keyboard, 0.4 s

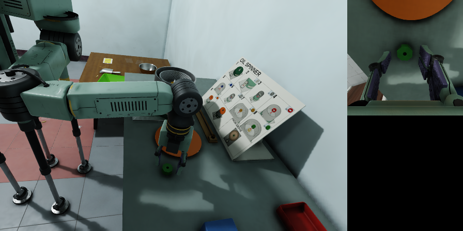R 66 459 364, 0 100 0, 98 0 -19, 58. Base. Camera 505, 10 59 80, 98 -17 0

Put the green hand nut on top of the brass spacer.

> f20 s1
